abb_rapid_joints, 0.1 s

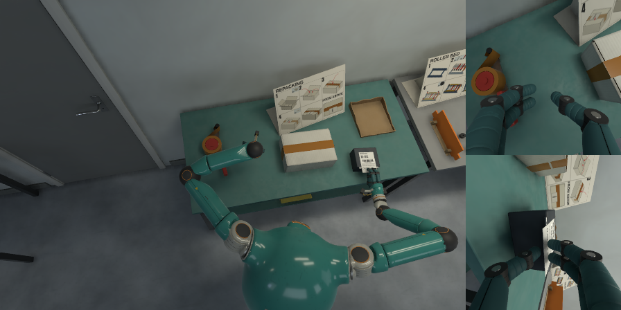R joints 91 91 -120 117 127 48 -32, 555 -359 73, 94 21 -25, 25 5 97, 10, tips 0 -12 145, 12 14 146, -12 14 146. L joints 87 76 -47 120 -106 95 -32, 518 256 207, 43 9 -90, -5 -99 -12, 22, tips 0 20 145, 12 -19 147, -12 -19 147. Torso joints 432. Base. Camera -107 188 1595, 38 10 -92, 20 -98 -3
T_ROB_R: MoveAbsJ [91.4,91.3,-120.1,116.7,126.7,48.2,-31.6], vmax, fine, tool0;
T_ROB_R: g_MoveTo 9.6;
T_ROB_R: Set_thumb [0.0,-12.3,144.8];
T_ROB_R: Set_index [11.5,14.4,146.1];
T_ROB_R: Set_middle [-11.5,14.4,146.1];
T_ROB_L: MoveAbsJ [87.1,76.4,-47.2,120.4,-105.9,94.5,-32.4], vmax, fine, tool0;
T_ROB_L: g_MoveTo 22.0;
T_ROB_L: Set_thumb [0.0,20.0,145.5];
T_ROB_L: Set_index [11.5,-19.0,146.5];
T_ROB_L: Set_middle [-11.5,-19.1,146.8];
Set_torso [431.5];
Set_base [0.0,0.0,0.0];

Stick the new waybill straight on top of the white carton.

T_ROB_R: g_MoveTo 0.0;
T_ROB_R: Set_thumb [0.0,-5.8,144.3];
T_ROB_R: Set_index [11.5,4.0,144.3];
T_ROB_R: Set_middle [-11.5,4.0,144.3];
T_ROB_L: g_MoveTo 22.3;
T_ROB_L: Set_thumb [0.0,20.3,145.0];
T_ROB_L: Set_index [11.5,-19.3,146.6];
T_ROB_L: Set_middle [-11.5,-19.5,146.4];
Set_base [0.0,0.2,0.0];
